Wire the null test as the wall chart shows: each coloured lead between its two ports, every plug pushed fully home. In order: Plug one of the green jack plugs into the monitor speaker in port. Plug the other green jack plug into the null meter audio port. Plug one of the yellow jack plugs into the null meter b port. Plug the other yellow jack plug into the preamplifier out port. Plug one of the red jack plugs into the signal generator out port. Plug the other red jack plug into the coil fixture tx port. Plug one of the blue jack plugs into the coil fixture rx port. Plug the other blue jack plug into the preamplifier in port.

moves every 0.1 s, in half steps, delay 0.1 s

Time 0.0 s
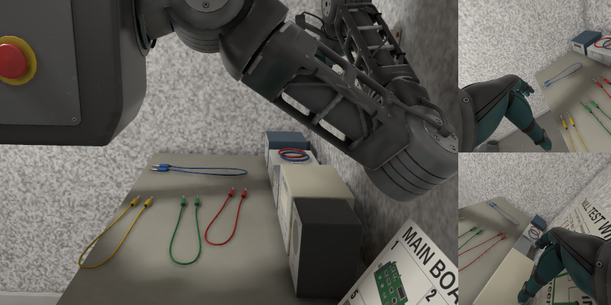C517 R546536473500600500499500600096t515488623i521606624m504606625r487607622e558538375 L431539506500600501501501400096t515512623i521394624m504394625r487393622e345515458

hold
Lm500502500
Li498500500m500519499r500511501
Li496500500m500544485r500542494
Li495500500m502555462r502563467
Lm502540457r503550448
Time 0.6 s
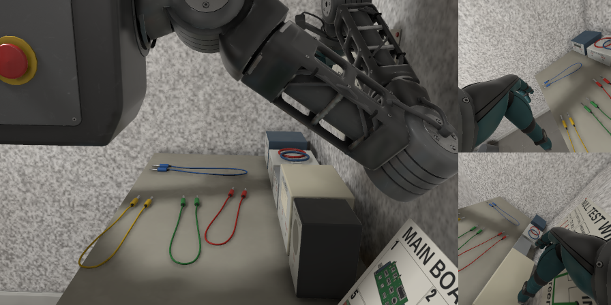C517 R546536473500600500499500600096t515488623i521606624m504606625r487607622e558538375 L431539506500600501501501400076t515512623i517395624m505448599r488450602e345515458

Li498500500m502517470r502522456
Lr501502478
Lm500501494r500500492
Lt500499500i500501500m500500495
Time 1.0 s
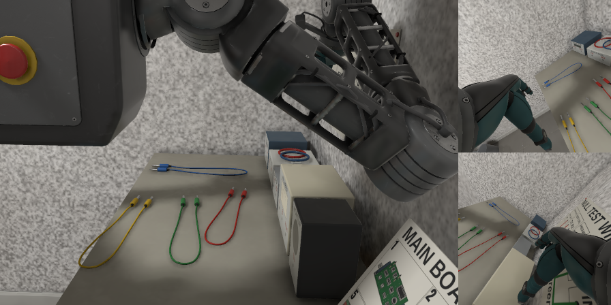C517 R546536473500600500499500600096t515488623i521606624m504606625r487607622e558538375 L431539506500600501501501400072t515512623i515395624m506457577r490460567e345515458

R488504502500498502500 L500502498t500488501i500511501
R471510508499494504500 L497504496498502498500t500486501i500513501
R447516512497488507500 L495508495498504498500t500487499i500515495
R430518517495484507500 L495508495498506498500t500489493i500514487
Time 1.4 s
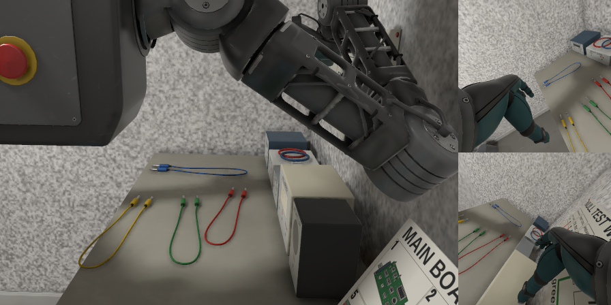C517 R539538475497600499493501600096t515488623i521606624m504606625r487607622e558538377 L431540505501600500499500400047t515497623i515413622m506456574r490460566e344515458

R412518519496480509500 L495512493497506496500t500487485i500513484
R400514521498478509500 L492512491497508496500t501490484i501510488
R392508519500476508500 L490514490497508496500t501489489i501510495
R389500517500474508500 L490512490495508497500t501489496i501509499
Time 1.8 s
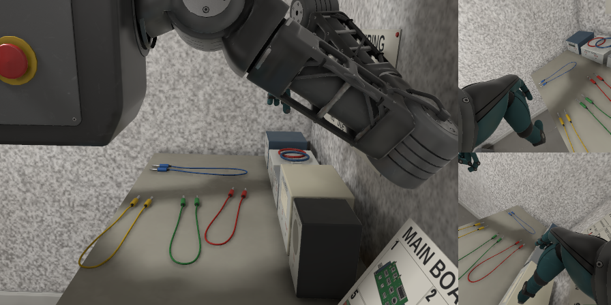C517 R521540478493600496480502598096t515488623i521606624m504606625r487607622e561535383 L430542504503600498495498400028t516484608i516426608m506456574r490460566e341517456

R389494515501472506500 L490512490495508497500t501493499i501505500
R388490511501470504500 L492512489497508496500t500498500i500503500
R389484505502470500500 L490512492497506496500
R397476503506470497500 L495510495499506496500t500500499
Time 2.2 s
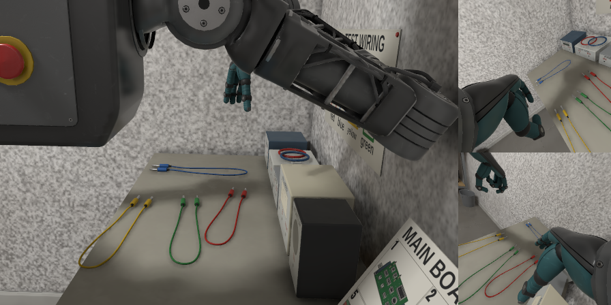C517 R494538480492600495458502591096t515488623i521606624m504606625r487607622e564527396 L427545501505600495489495401018t517477607i517432608m506456574r490460566e337519454

R396470501507468497500 L497508494499508494500t500498500
R391472492506466497500 L490512492497508496500t500497499i501504499m500500499r500500499
R384474481507466493500 L486512488497508496500t500497500i500501500m501500500r500499500
R392470476510466488500 L488512490499506496500t501496499i501504499m500500499r500500499
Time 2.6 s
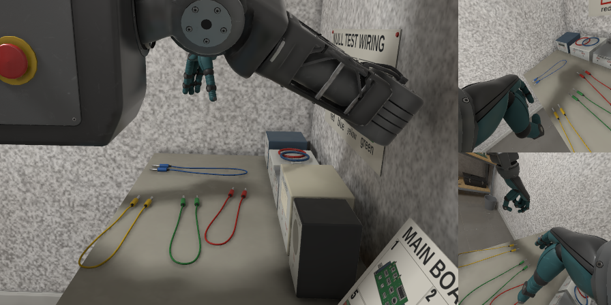C517 R475533479497600498440500580096t515488623i521606624m504606625r487607622e556531416 L425547499507600494484495401014t517475606i518434607m506456574r490460566e333521452

R399470472510466488500 L490510490500506498500t501499500i500498500m500500501r500500501
R407472469510468486500 L488510492500506498500
R425478470510472486500 L493508493t500501501
R442482472510476488500 L493506495500504498500
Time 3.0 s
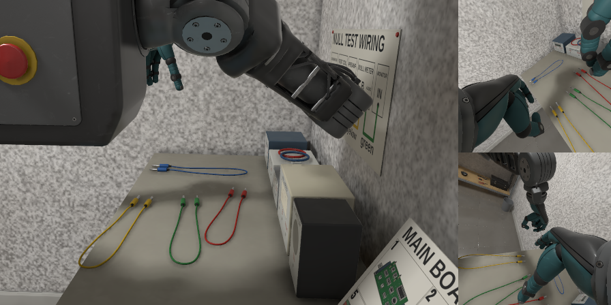C517 R455527472509599507422503563096t515488623i521606624m504606625r487607622e543531434 L423549498508599493480495402014t518473606i518432608m506457575r490460567e329522449

R464490480507484493500 L495504495r500500499
R484494491
hold
R500500500500500500500
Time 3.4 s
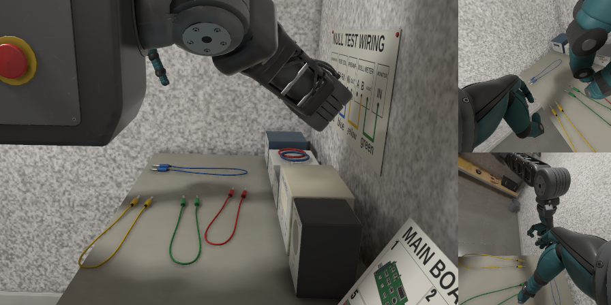C517 R452526471511599510419503559096t515488623i521606624m504606625r487607622e539531438 L423550497509599493479495402014t518474607i518432608m506457575r490460566e328522448

hold
hold
R502494502 L500494500
R500482500e500482500 L500482500e500478502
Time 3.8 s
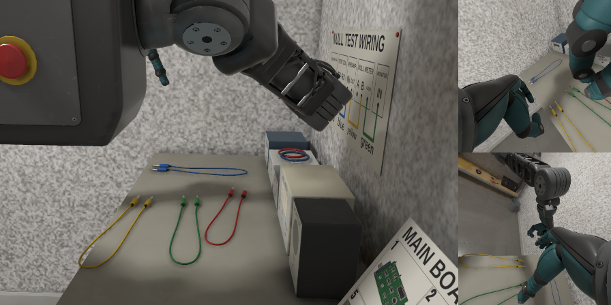C517 R452526471511599510419503559096t515488623i521606624m504606625r487607622e539530438 L423549497509599493479495402014t518474607i518432608m506457575r490460566e328522449

R500464500e498466500 L500464502e500460502
R500450500e496454503 L500450502e500450502
R500448500e497452505 L500448500e502454502
R500450500e499452504 L500450498e502456502
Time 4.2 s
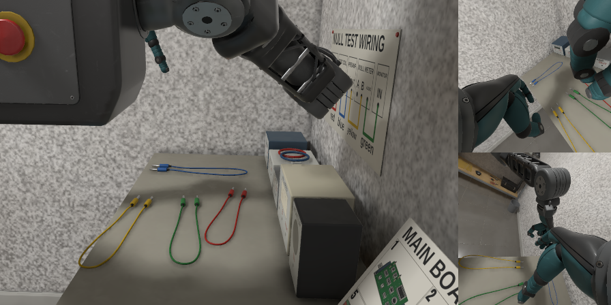C517 R452515471511599510419503559096t515488623i521606624m504606625r487607622e538522439 L423539497509599493479495402014t518474607i518432608m506457575r490460566e328513449

R500458500e500456500 L500456500e500458500
R500460500e500460500 L500460500e500458500
R500464500e500462498 L500464500e500460500
R500474500e503466493 L500474500e500464498
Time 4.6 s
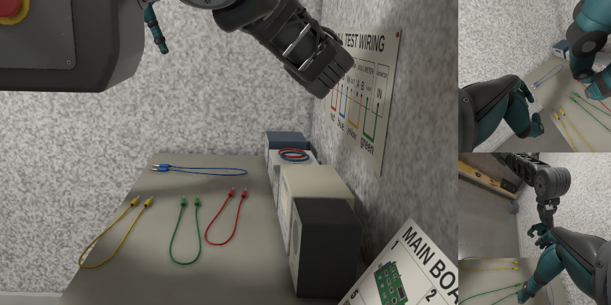C517 R452508471511599510419503559096t515488623i521606624m504606625r487607622e538514439 L423532497509599493479495402014t518474607i518432608m506457575r490460566e328505449

hold
R500498500
hold
hold
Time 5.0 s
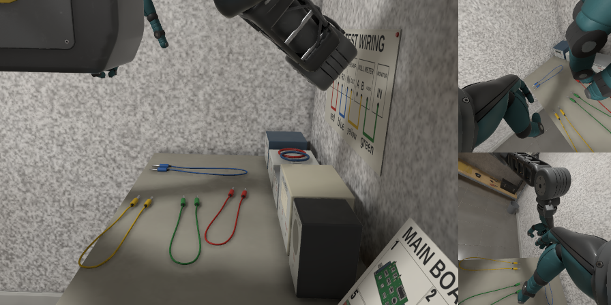C517 R452507471511599510419503559096t515488623i521606624m504606625r487607622e539511438 L423530497509599493479495402014t518474607i518432608m506457575r490460566e328502449

hold
hold
B500500496
B501500491
B501500485
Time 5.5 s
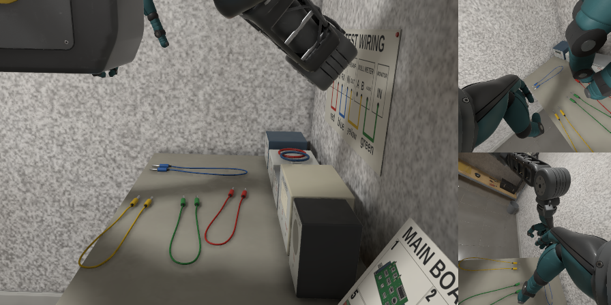C517 R453507470511599509420503560096t515488623i521606624m504606625r487607622e539511437 L424530497509599493478495403014t518474607i518432608m506457575r490460566e329502450

B502500480
B502500474
B503500469
B504500464
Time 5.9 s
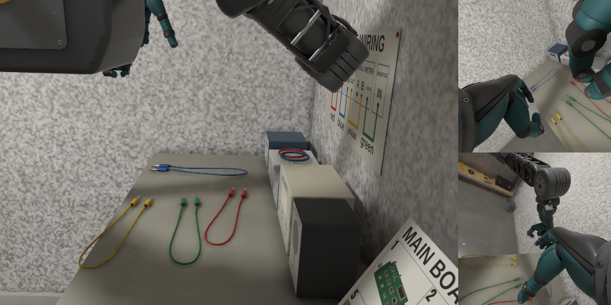C517 R461507469512599509425503566096t515488623i521606624m504606625r487607622e544511430 L434530498508599492470495405014t518474607i518432608m506457575r490460566e334502458

B504500459
B505501454
B506501449
B507501444
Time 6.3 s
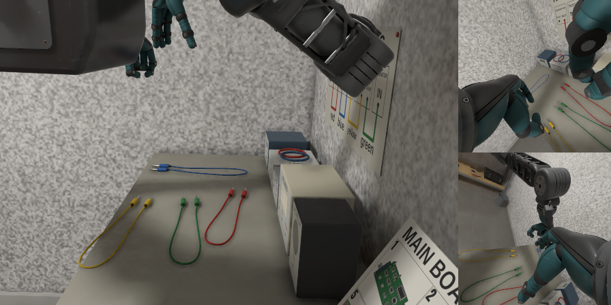C517 R474507466513599507435503576096t515488623i521606624m504606625r487607622e550511417 L451530499507599491457495410014t518474607i518432608m506457575r490460566e346502471

B507501440
B507502436
B508502432
B509503428
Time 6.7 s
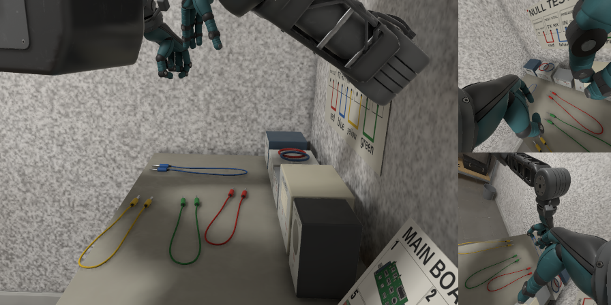C517 R490507459514599504450503587096t515488623i521606624m504606625r487607622e555511397 L474530496505599490441495420014t518474607i518432608m506457575r490460566e365502488

B510504425
B511505422
B511506419
B511507417
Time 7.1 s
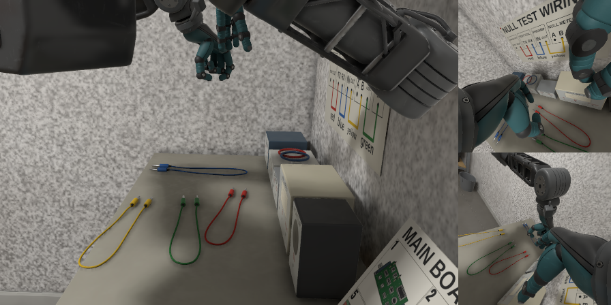C517 R504507450514599502468503595096t515488623i521606624m504606625r487607622e556511373 L496530489503599489426495433014t518474607i518432608m506457575r490460566e390502504

B511507415
B511508413
B511509411
B511511410
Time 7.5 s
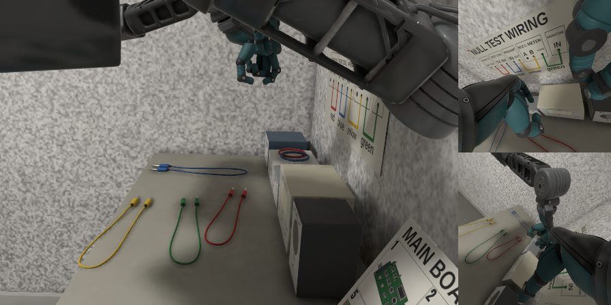C517 R520507433514599498495503600096t515488623i521606624m504606625r487607622e550511348 L522530473500599489410495456014t518474607i518432608m506457575r490460566e421502515

B510512409
B509512409
B509512409
B508513409
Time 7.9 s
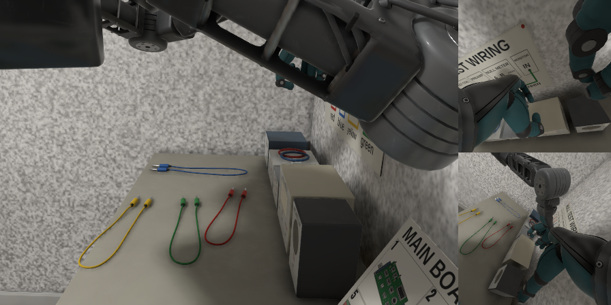C517 R527507417513599495518503598096t515488623i521606624m504606625r487607622e535511324 L538530455497599489403495477014t518474607i518432608m506457575r490460566e454502519

B507514409
B506514410
B505514411
B503513413
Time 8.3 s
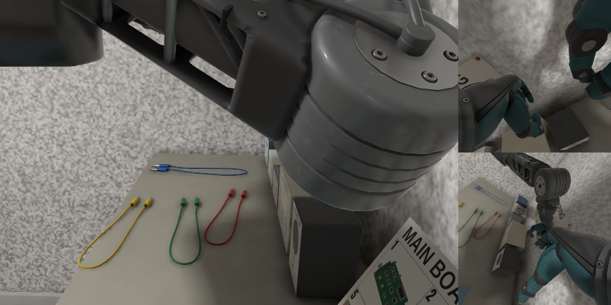C517 R529507397512599491543503590096t515488623i521606624m504606625r487607622e513511306 L550530431495599490400495503014t518474607i518432608m506457575r490460566e485502515

B502513415
B502512417
B501512420
B500511422
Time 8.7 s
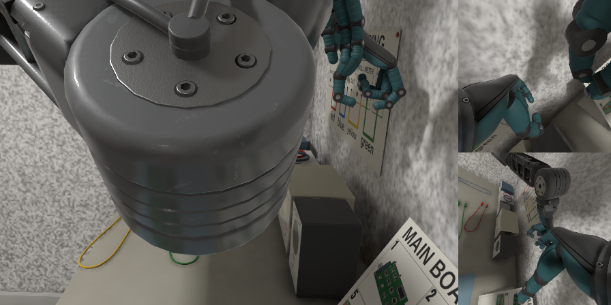C517 R524507377509599489565503576096t515488623i521606624m504606625r487607622e488511294 L553530404492599492405495529014t518474607i518432608m506457575r490460566e510502504

B500510425
B500509429
B499508433
B498507437
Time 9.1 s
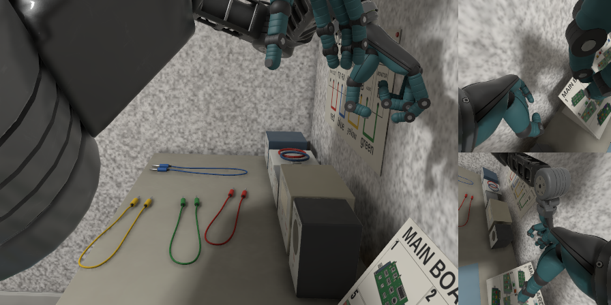C517 R517507363507599487578503563096t515488623i521606624m504606625r487607622e463511288 L551530385491599494411495546014t518474607i518432608m506457575r490460566e528502489

B498506441
B498506445
B499505450
B499504454
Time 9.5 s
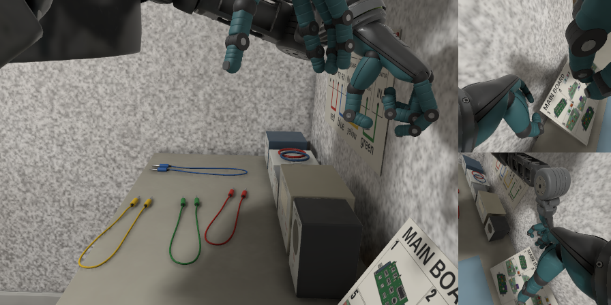C517 R508507351504599486588503548096t515488623i521606624m504606625r487607622e443511287 L544530367490599495421495561014t518474607i518432608m506457575r490460566e539502475

B498503459
B498503464
B499503470
B499502476
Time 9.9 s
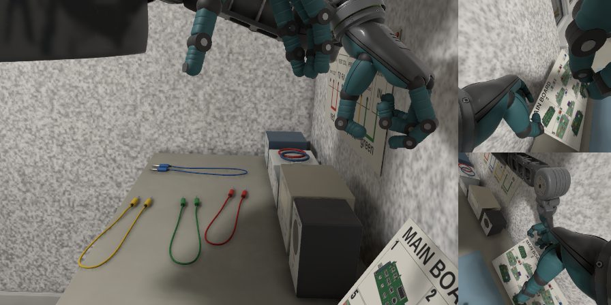C517 R502507346503599486592503540096t515488623i521606624m504606625r487607622e429511287 L539530358490599496427495568014t518474607i518432608m506457575r490460566e545502464

B499501481
B500501486
B500501491
R500500500
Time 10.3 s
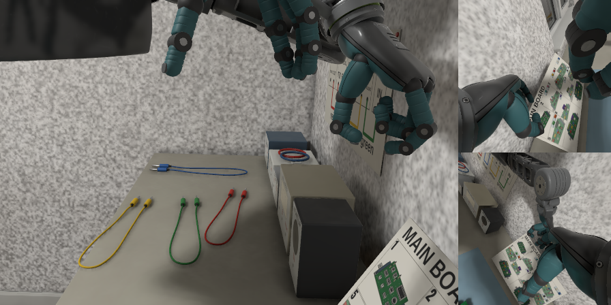C517 R499507343502599486593503536096t515488623i521606624m504606625r487607622e424511288 L537530353490599497430495571014t518474607i518432608m506457575r490460566e547502459

hold
hold
hold
L493508518498508500500t499503499i499498500
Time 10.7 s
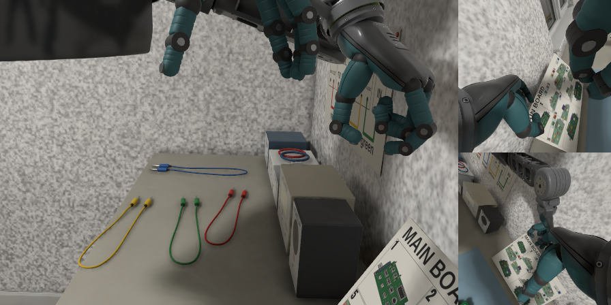C517 R498507343502599486593503536096t515488623i521606624m504606625r487607622e424511288 L536530354489599496430495571015t517474607i518432608m506457575r490460566e547502459

L488516535498518502500t498512504i498486505
L483526558496528503500t498516512i498479517
L477530572497536505500t499518516
L470538589497538505500
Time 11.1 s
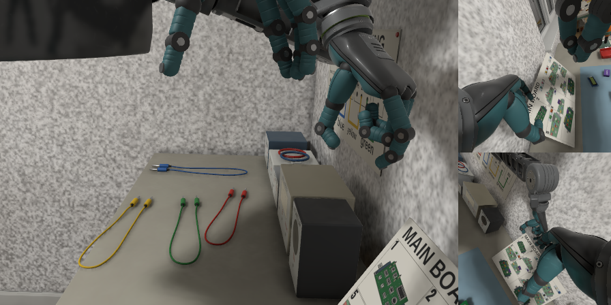C517 R498507343502599486593503536096t515488623i521606624m504606625r487607622e424511288 L533535364487599497444496583041t516490618i515411623m506457575r490460566e546504474

L467542596495538507500
L465546602495538507500
L465546602497540507500
L465546602497540507500
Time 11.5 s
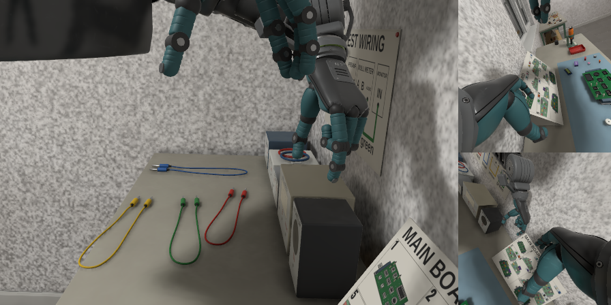C517 R498507343502599486593503536096t515488623i521606624m504606625r487607622e424511288 L525545387483598499473496596047t516495624i515411625m506457575r490460566e539500499

L466546600497538507500
L467546602499538506500
L466546600499540506500
L466546600499540506500
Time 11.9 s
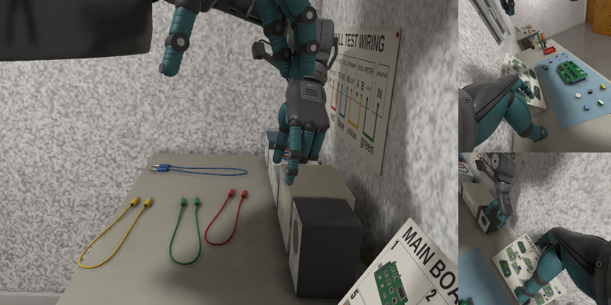C517 R498507343502599486593503536096t515488623i521606624m504606625r487607622e424511288 L519554405479598502497497600047t516496623i515411625m506457575r490460566e529491517

L466546600499538506500
L466548600501538506500
L466548600501540506500
L464548600501540508500
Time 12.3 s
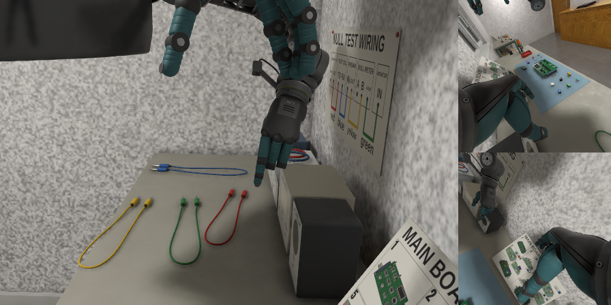C517 R498507343502599486593503536096t515488623i521606624m504606625r487607622e424511288 L511565429477597509527497596047t516496623i515411625m506457575r490460566e521481527

L466548600501540506500
L466548600501540506500
L464548600503540506500
L464548599503540506500
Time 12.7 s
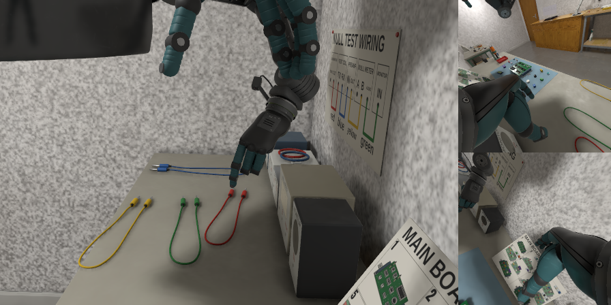C517 R498507343502599486593503536096t515488623i521606624m504606625r487607622e424511288 L504573447476596516550498587047t516496623i515411625m506457575r490460566e517476530

L464550599503540506500
L466550598503540506500
L466550598503540506500
L464550599505540505500
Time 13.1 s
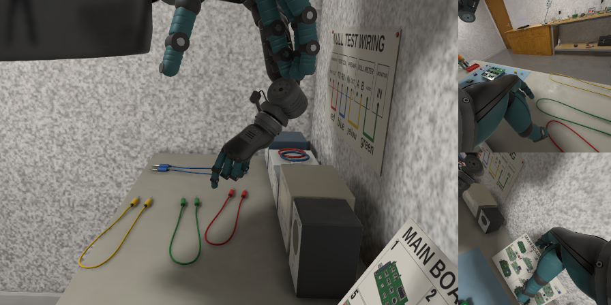C517 R498507343502599486593503536096t515488623i521606624m504606625r487607622e424511288 L497584468478595524572499569047t516496623i515411625m506457575r490460566e516475531

L464552599505540503500
L463552597505540503500
L463554595505540503500
L465556592507540503500
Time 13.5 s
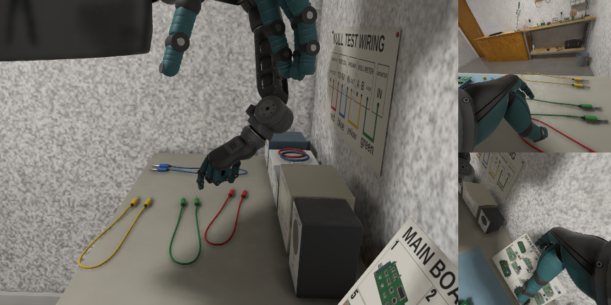C517 R498507343502599486593503536096t515488623i521606624m504606625r487607622e424511288 L489596491485593534590499543047t516496623i515411625m506457575r490460566e516478531

L466556590507540503500
L472552577505540503500
L477546561505538503500
L483538540506532501500
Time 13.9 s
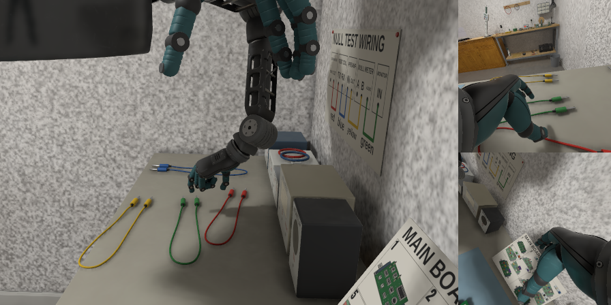C517 R498507343502599486593503536096t515488623i521606624m504606625r487607622e424511288 L485606505492592539598500520047t516496623i515411625m506457575r490460566e517485529

L490530520504524499500
L495516507502514500500
hold
hold
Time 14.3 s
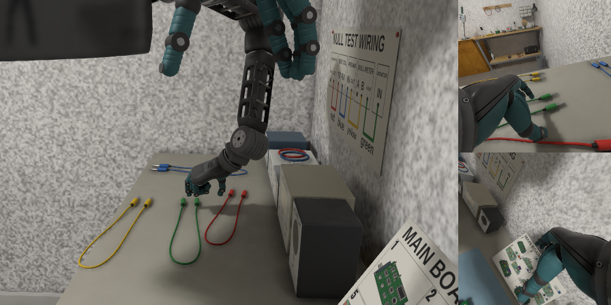C517 R498507343502599486593503536096t515488623i521606624m504606625r487607622e424511288 L483610507497591542600500508047t516496623i515411625m506457575r490460566e517490528

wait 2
L501504516
L502508532
L500518545
L500528545
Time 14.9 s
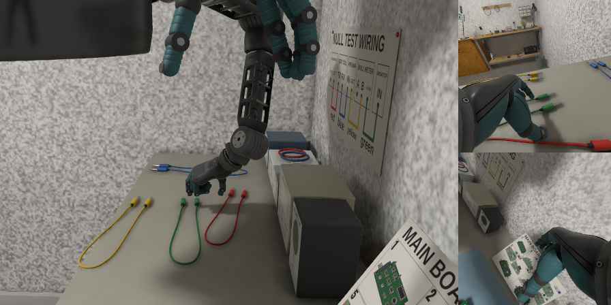C517 R498507343502599486593503536096t515488623i521606624m504606625r487607622e424511288 L484612513497591542600500509047t516496623i515411625m506457575r490460566e516489529

L499536535
L500534522e506524489
L501528508500500500500
L504518501
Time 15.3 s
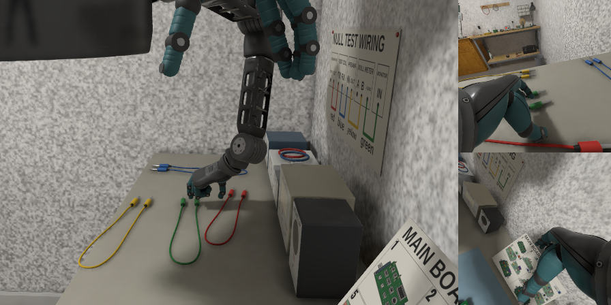C517 R498507343502599486593503536096t515488623i521606624m504606625r487607622e424511288 L484618518496591542600500509047t516496623i515411625m506457575r490460566e517493527

L511508502
L525502503
L531500502
L525500501
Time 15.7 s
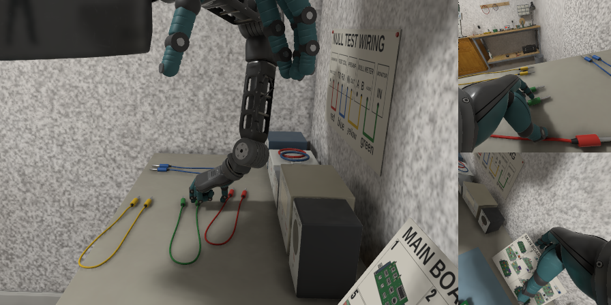C517 R498507343502599486593503536096t515488623i521606624m504606625r487607622e424511288 L487619518496591542600500509047t516496623i515410625m506457575r490460566e518494527

L510500500
L498498500t500499498i500503495
L484496499t500496499i500503500
L477496498t500489500i500510500m500500497r500500498
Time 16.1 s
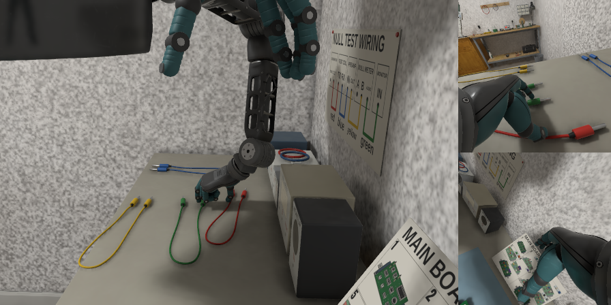C517 R498507343502599486593503536096t515488623i521606624m504606625r487607622e424511288 L488619518496591542600500509044t516494622i515413622m506457575r490460566e518493527

L480498500t500498497i500503494m500500499r500500501
L488502502t500500493r500500501
L493504503i499498492m500500502
L493504503t499498492i500502493m500500501
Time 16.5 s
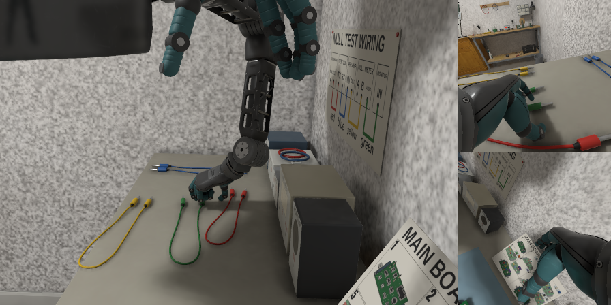C517 R498507343502599486593503536096t515488623i521606624m504606625r487607622e424511288 L485619519496591542600500509039t516490617i515417616m506457574r490460566e517494527

L491504504t500495492i501504493
L493504503t500495492i501504494
L494502503t501495495i501504497
L496502503i500504498
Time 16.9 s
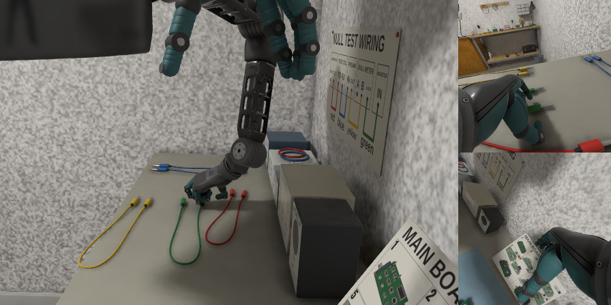C517 R498507343502599486593503536096t515488623i521606624m504606625r487607622e424511288 L483620519496591542600500509031t516485608i516422608m506457574r490460566e517494527

L496502501t501495499i501504500
L494504499t500497499i500503499
L494506499t500491498i501508498m500500497r500500498
L496508499t500496500i500505500m499500500r500499500
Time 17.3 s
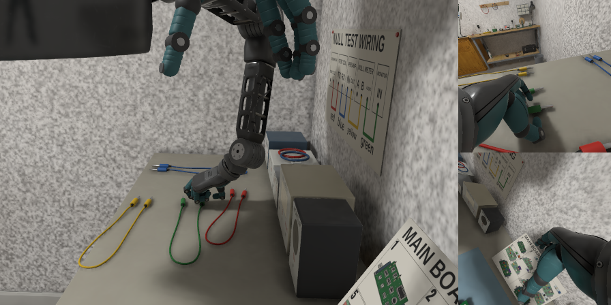C517 R498507343502599486593503536096t515488623i521606624m504606625r487607622e424511288 L482621519496591542600500509022t516479606i517428607m506456574r490460566e517495527

L499508496i500504501m500500501r500500501
L499508496r500500501
Lt501498500
Lt500500499i500502499
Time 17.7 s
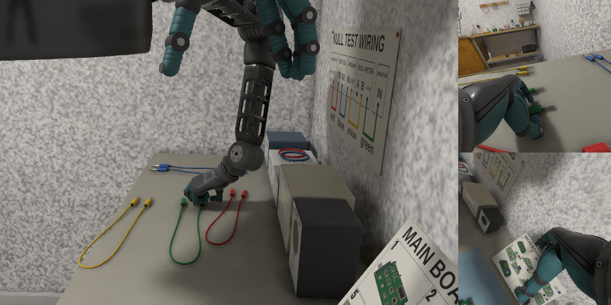C517 R498507343502599486593503536096t515488623i521606624m504606625r487607622e424511288 L482622519496591542600500509017t516477607i517432608m506457574r490460566e517497526

Lt501495498i501507498m500500498r500500498
Lt500499500i500502500m500500499r500500499
L500502500t501495499i501504499m500500498r500500498
L498506498500510500500t500501501i499496501m500500501r500500501
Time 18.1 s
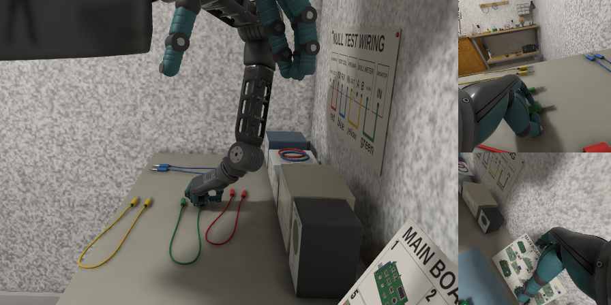C517 R498507343502599486593503536096t515488623i521606624m504606625r487607622e424511288 L482622519496591542600500509012t517473606i518436607m506457573r490460565e517497526

L493510497500520500500t500501501
L493510497500520500500
L498510500500516500500t500496500i500504500
hold
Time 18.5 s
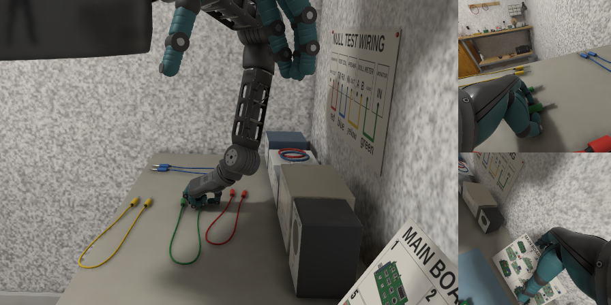C517 R498507343502599486593503536096t515488623i521606624m504606625r487607622e424511288 L481624519502591542600500496013t517473607i517433608m506457574r490460566e517500525

L500502500t500496500
Lt500497500i500505500
hold
Lt500498500i500505500
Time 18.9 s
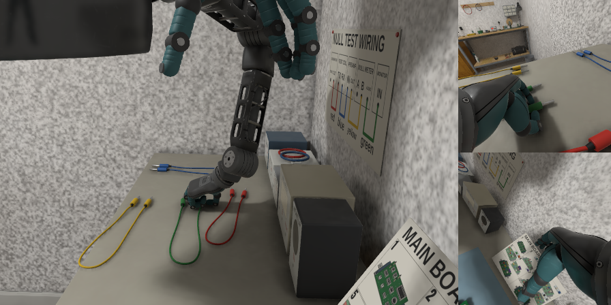C517 R498507343502599486593503536096t515488623i521606624m504606625r487607622e424511288 L481625519502591542600500495006t517468606i518439608m506457574r490460566e517500525

Lt500498500i500505500
Lt500501499i500501499
L500502500t501497498i501503498m500500498r500500498
Lt501494496i501506496m500500497r500500497
